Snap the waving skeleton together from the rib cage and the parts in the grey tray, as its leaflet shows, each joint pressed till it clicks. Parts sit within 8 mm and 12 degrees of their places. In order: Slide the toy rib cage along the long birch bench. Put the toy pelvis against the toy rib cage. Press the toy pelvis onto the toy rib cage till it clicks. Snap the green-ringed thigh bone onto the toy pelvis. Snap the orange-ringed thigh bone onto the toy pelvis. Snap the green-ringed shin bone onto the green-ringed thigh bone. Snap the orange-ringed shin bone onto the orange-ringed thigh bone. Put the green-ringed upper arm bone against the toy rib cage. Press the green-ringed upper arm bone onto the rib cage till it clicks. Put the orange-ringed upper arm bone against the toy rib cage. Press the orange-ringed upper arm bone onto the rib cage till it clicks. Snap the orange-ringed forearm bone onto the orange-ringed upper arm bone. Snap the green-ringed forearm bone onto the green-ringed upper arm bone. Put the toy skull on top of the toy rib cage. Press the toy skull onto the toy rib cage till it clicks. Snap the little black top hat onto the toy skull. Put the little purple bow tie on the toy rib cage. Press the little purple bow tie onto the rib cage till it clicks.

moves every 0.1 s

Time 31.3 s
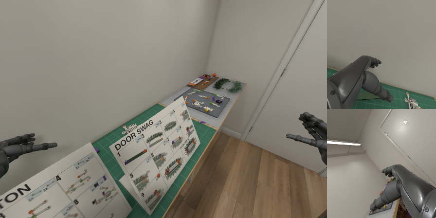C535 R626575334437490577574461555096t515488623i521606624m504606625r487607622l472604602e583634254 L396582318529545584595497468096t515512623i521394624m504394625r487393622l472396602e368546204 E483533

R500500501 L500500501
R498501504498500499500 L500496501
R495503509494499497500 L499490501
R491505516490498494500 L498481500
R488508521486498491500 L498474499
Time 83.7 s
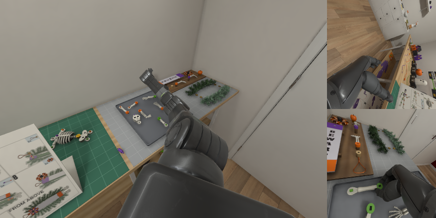C542 R501632436498597525600500506007t515530624i516560625m507544572r490540563l479539557e517592355 L356613120406506534525443579096t515512623i521394624m504394625r487393622l472396602e482619126 E431541

R491467498501495500500m500500497r500500497l501500498
R482458496500488499500m500500497l500500498
R473460494500483499500t502517495i503483494m500500497r500500497l500500498
R469470492500480500500
R468483492500479500500m500500497r500501497l500501498e506498501
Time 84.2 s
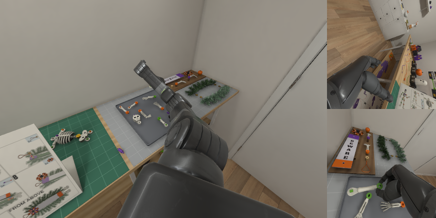C542 R491616433493597525596499529007t515530624i516560625m507544567r490540559l479540554e520590356 L356613120406506534525443579096t515512623i521394624m504394625r487393622l472396602e482619126 E431541

R467492492499478500500
R467498491499478500500m500500497r500501498l500501498
R468500490500478500500
R468500489500478500500m500501497r500501499l500501498
R469499489500478500500
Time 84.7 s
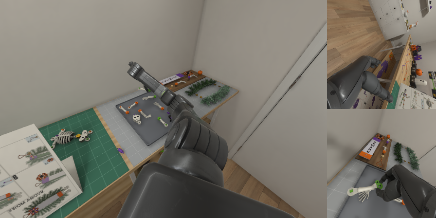C542 R476615428485597521580499561007t515530624i516560625m507545563r490541557l478541551e522591355 L356613120406506534525443579096t515512623i521394624m504394625r487393622l472396602e482619126 E431541

R468500488499478500500
R469500489500479500500r500501499
R469500488500478500500
R470499487500478500500
R470499486499478501500
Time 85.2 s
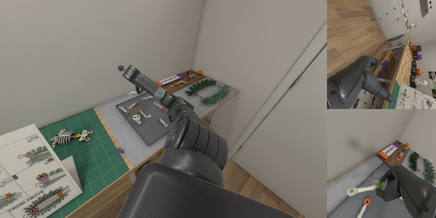C542 R462615422480597514553499585008t515530624i516560625m507545562r490542556l478542551e523593355 L356613120406506534525443579096t515512623i521394624m504394625r487393622l472396602e482619126 E431541

R471499486500479501500
R471500485500479500500e502499500
R471500485500479500500
R471499485500478500500
R471499484500478500500
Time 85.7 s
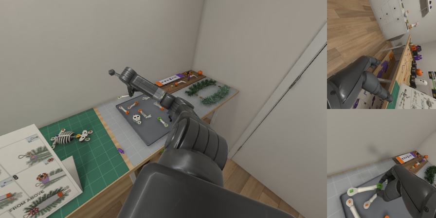C542 R448615415476597506520499598008t515530624i516560625m507545562r490542556l478542551e523593354 L356613120406506534525443579096t515512623i521394624m504394625r487393622l472396602e482619126 E431541

R472500483500478500500
R472500483499478501500
R472500482499478501500
R473499482500478500500
R474500481500479500500
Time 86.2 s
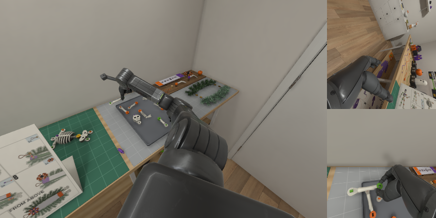C542 R436615406476597497485499599008t515530624i516560625m507545562r490542556l478542551e521594354 L356613120406506534525443579096t515512623i521394624m504394625r487393622l472396602e482619126 E431541

R474500481500479500500
R474500480499479500500
R475499480500478500500
R476499480500478500500
R476500479500478500500
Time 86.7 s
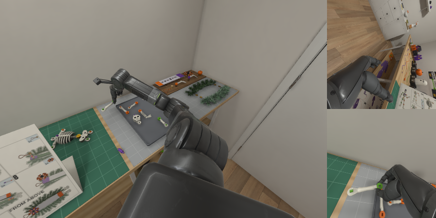C542 R425615397478597489455500589008t515530624i516560625m507545562r490542556l478542551e517594354 L356613120406506534525443579096t515512623i521394624m504394625r487393622l472396602e482619126 E431541

R476500478499478500500
R477500478499479500500
R477499478500479501500
R477500476500478501500
R478500476500478500500
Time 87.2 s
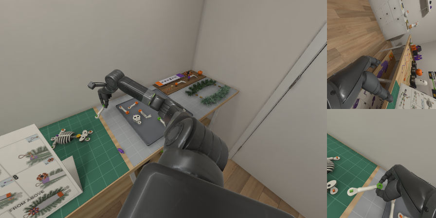C542 R414616385484597481424500565008t515530624i516560625m507545562r490542556l478542551e511594353 L356613120406506534525443579096t515512623i521394624m504394625r487393622l472396602e482619126 E431541

R479499476499478500500
R479499476499479500500
R480500475499479500500
R480500475500479500500
R481500475500478500500
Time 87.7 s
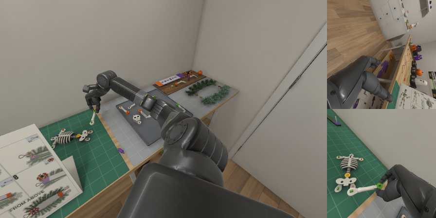C542 R405616373492597477406501534008t515530624i516560625m507545562r490542556l478542551e502594352 L356613120406506534525443579096t515512623i521394624m504394625r487393622l472396602e482619126 E431541

R481499474500478500500
R483500474500478500500
R483500473500479500500
R484500473499478500500
R484499473499479500500
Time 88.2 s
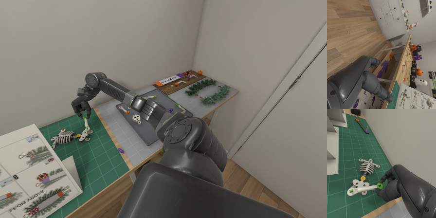C542 R397616360501597475400501499008t515530624i516560625m507545562r490542556l478542551e491593349 L356613120406506534525443579096t515512623i521394624m504394625r487393622l472396602e482619126 E431541

R485499473500479500500
R485499471500478500500
R486499471500478500500
R488499474499480500500
R491500480500485500500t503517495r499501500
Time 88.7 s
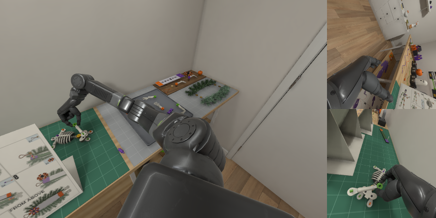C542 R391616347509597477406501465008t515530624i516560625m507545562r490542556l478542551e479590345 L356613120406506534525443579096t515512623i521394624m504394625r487393622l472396602e482619126 E431541

R494500487500490500500
hold
hold
R501499501
hold
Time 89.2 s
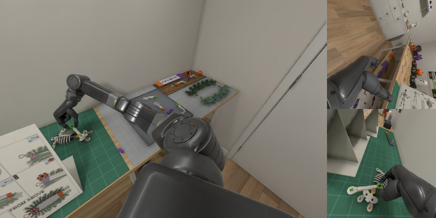C542 R390616345511597477409501460008t516530624i516560625m507545562r490543556l478542551e476589343 L356613120406506534525443579096t515512623i521394624m504394625r487393622l472396602e482619126 E431541

hold
hold
R501500501
R502500501
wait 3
B500499500
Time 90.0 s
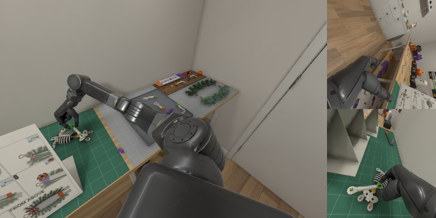C542 R391616345511597477408501460008t516530624i516560625m507545562r490543556l478542551e476590343 L356613120406506534525443579096t515512623i521394624m504394625r487393622l472396602e482619126 E431541

B497493503
B492481509
B487468517
B482456523
B479447527
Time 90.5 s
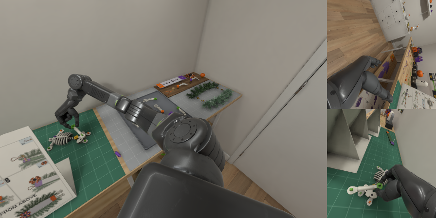C542 R392616346511597478408501460008t516530624i516560625m507545562r490543556l478542551e478590345 L357614121406506534525443578096t515512623i521394624m504394625r487393622l472396602e484619128 E431541

B477442529
B477441529
B478445528
B481451525
B485461520
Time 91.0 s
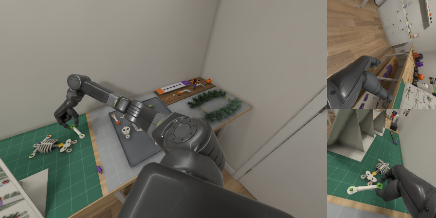C542 R390616344511597477408501460008t516530624i516560625m507545562r490543556l478542551e475590343 L356613119406506534525444579096t515512623i521394624m504394625r487393622l472396602e482619126 E431541

B489474513
Rt501517495 B494487507
hold
hold
hold
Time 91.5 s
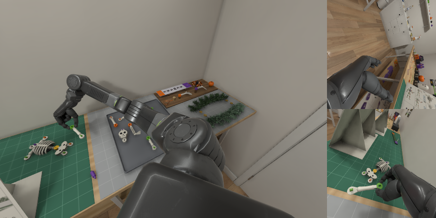C542 R390616344511597477408501460008t516530624i516560625m507545562r490543556l478542551e475590343 L356613119406506534525443579096t515512623i521394624m504394625r487393622l472396602e482619126 E431541

hold
hold
hold
hold
hold
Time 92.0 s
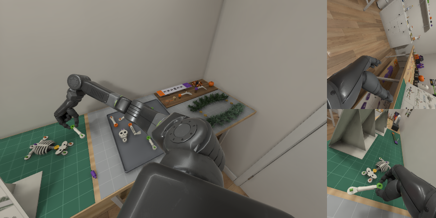C542 R391616345511597477408501460008t516530624i516560625m507545562r490543556l478542551e476590343 L356613120406506534525443579096t515512623i521394624m504394625r487393622l472396602e482619126 E431541

R498498495500496500500
R497496489500492500500
R494495482500487500500
R493497477500484500500
R492501474500481500500
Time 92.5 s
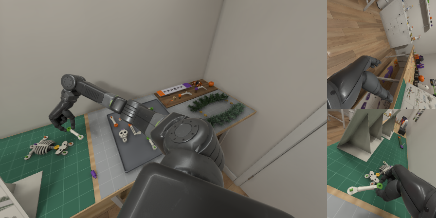C542 R389615339514597479415501447008t516530624i516560625m507545562r490543556l478542551e471588341 L356613120406506534525443579096t515512623i521394624m504394625r487393622l472396602e482619126 E431541

R493507474499481500500
R494518475499482500500
R495530478499484500500
R497534485500489500500
R498529492500494500500
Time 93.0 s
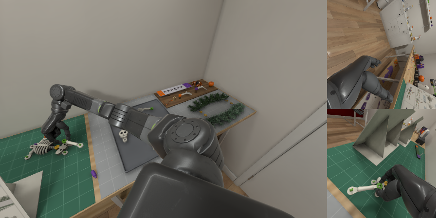C542 R387625328519597483433500426008t516530624i516560625m507545562r490543556l478542551e463587334 L356613120406506534525443579096t515512623i521394624m504394625r487393622l472396602e483619127 E431541

R500517498
R501507500
R501500500500500501500
hold
hold
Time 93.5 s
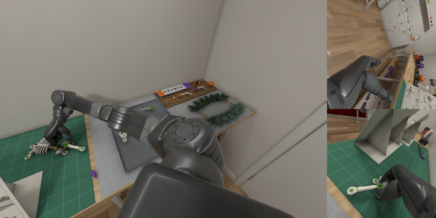C542 R386629327519597483434500425008t516530624i516560625m507545562r490543556l478542551e463589332 L356613120406506534525443579096t515512623i521394624m504394625r487393622l472396602e482619127 E431541

hold
Rt500517495
hold
hold
hold
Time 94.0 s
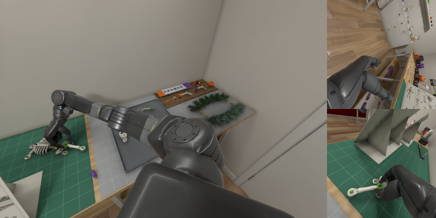C542 R386629327519597483434500425008t514530624i516560625m507545562r490543556l478542551e463589332 L356613120406506534525443579096t515512623i521394624m504394625r487393622l472396602e483619127 E431541

hold
R500501495
R499502488499499499500
R499503483498499498500
R499503483
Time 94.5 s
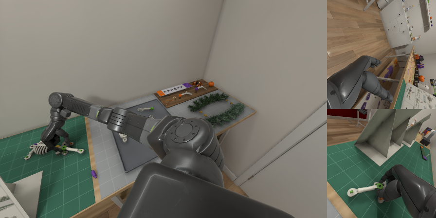C542 R386630323521596482435500424008t514530624i516560625m507545562r490543556l478542551e463590331 L356613120406506534525443579096t515512623i521394624m504394625r487393622l472396602e482619127 E431541

R500504489
R501504495
R501504500
R501505501
R501507501500499500500t503517495
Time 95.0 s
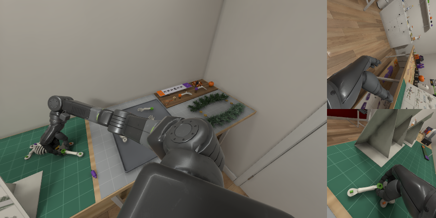C542 R386632321521596482435500424008t514530624i516560625m507545562r490543556l478542551e463591330 L356613120406506534525443579096t515512623i521394624m504394625r487393622l472396602e482619127 E431541

R501508501
R501509501
R501509501
R501504501
R501499501500501499500
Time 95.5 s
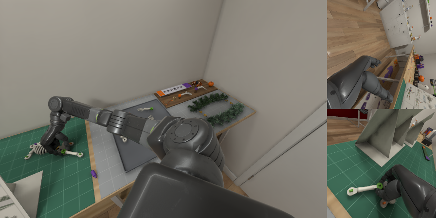C542 R385633321521596482435500424008t515530624i516560625m507545562r490543556l478542551e462591330 L356613120406506534525443578096t515512623i521394624m504394625r487393622l472396602e482619127 E431541

R501496501
R501494501
R501494501500501500500
hold
hold
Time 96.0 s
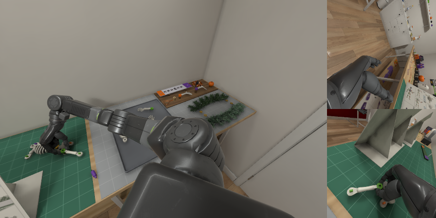C542 R386631321521596482434500425008t515530624i516560625m507545562r490543556l478542551e463591330 L356613120406506534525443579096t515512623i521394624m504394625r487393622l472396602e483619127 E431541

hold
R500502501t501513496i502488496
R500505501t500505499i500496499
Rt500499500i500501500
R501502500t500499500i500501500
Rt500498500i500502500
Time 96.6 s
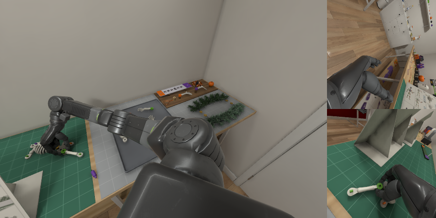C542 R386633321521596482434500425011t515528624i516562626m507545562r490543556l478542551e463592330 L356613120406506534525443579096t515512623i521394624m504394625r487393622l472396602e482619127 E431541

R501498501t501498500i500502500
R503488503t501494500i500507500m500500502r500499501l500499501
R505477508t500490500i499511500r500500503
R512469518499501499500t500493500m500498507r500498506l500499504
R520467529498502499500m500498508r500499504
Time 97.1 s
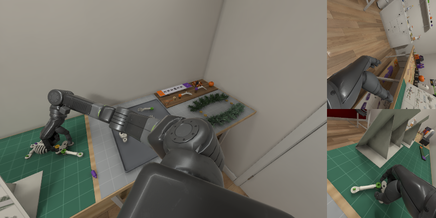C542 R389625325522596481434500425024t515520624i515573626m507544567r490542560l478540553e464590333 L356613120406506534525443578096t515512623i521394624m504394625r487393622l472396602e483619127 E431541

R528472538498503499500i500502500m499499508r501497504l501499506
R533480542498503499500m499500505r501498504l501500503
R536490542498502498500l500500503
R538495542498502498500r500500502l500500502
R540498540498503497500m500500501r499501502l501499502e529497521
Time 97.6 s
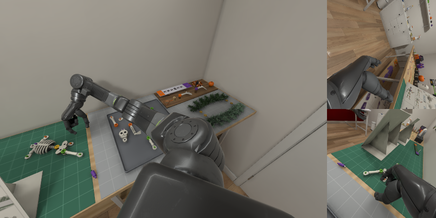C542 R402618342522595478431499428025t515519624i515575626m506543573r491539565l478540558e474588343 L356613120406506534525443579096t515512623i521394624m504394625r487393622l472396602e482619126 E431541

R542499539498503497500
R543500537498503498500
R545503534498503498500
R546507532498503498500
R544512529498503498500
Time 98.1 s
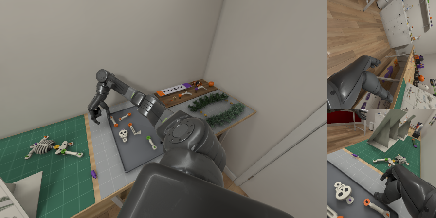C542 R423619359524593474427500432025t515519624i515575626m506543574r490540566l479539559e490588351 L356613120406506534525443579096t515512623i521394624m504394625r487393622l472396602e482619126 E431541

R536517522
R526520515499501499500
R514516507
R505510503
R500504500
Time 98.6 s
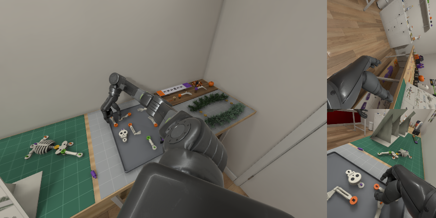C542 R434626366525593472426499433025t515519624i515575626m506543574r490540566l479539559e498591353 L356613120406506534525443579096t515512623i521394624m504394625r487393622l472396602e482619126 E431541

hold
R500500500
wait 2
R499500501500501500500t500505500i500494500
R497502502
R496503503t500505500i500494500
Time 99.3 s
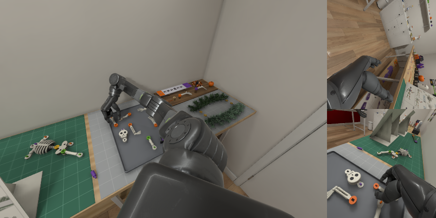C542 R433627366525593472425500434020t515522624i515571626m506543574r490540566l479539559e497591353 L356613120406506534525443579096t515512623i521394624m504394625r487393622l472396602e482619126 E431541

R496503503t500504500i500494500
R497502503t500504500i500494500
R497502503t500504500i500494500
R497503503t500504500i501493500
R496503503500501500500t500504500i501493500
